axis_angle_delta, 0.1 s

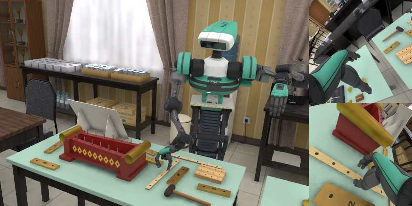R 512 -235 50, 2 0 -100, -33 -94 -1, 41, tips 15 19 124, 24 75 125, 6 75 125, -10 40 66, -22 39 60. L 437 300 414, -1 0 -100, -97 24 1, 96, tips 15 12 123, 21 -106 124, 4 -106 125, -13 -107 122, -28 -104 102. Base. Camera 1902 -36 867, -94 -18 -30, -20 98 4

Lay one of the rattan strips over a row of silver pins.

right position: -0.1 0.0 -0.2; gripper: 4.1; thumb: 0.0 0.0 0.0; index: 0.1 0.0 0.0; middle: 0.0 -0.1 0.0; ring: -0.1 0.0 0.0; little: 0.0 0.0 0.0
left position: 0.0 0.0 0.0
base: 0.0 0.0 0.0
